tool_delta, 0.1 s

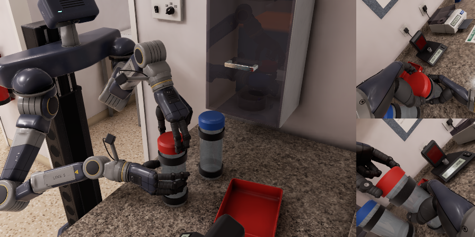R -19 570 748, 92 6 38, 39 -3 -92, 57, tips 15 12 124, 21 88 128, 4 80 125, -13 84 122, -28 88 109. L -34 470 740, -1 100 0, -56 0 83, 71, tips 15 -5 124, 23 -90 125, 6 -90 125, -10 -43 56, -22 -42 51. Camera 676, -2 48 88, 100 3 0

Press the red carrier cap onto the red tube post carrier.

R500500500500500500484t498535493i500494500m500483495r501494500l501495501 L499500497499500500485t503457492i499522499m499521496r500501500l500500500
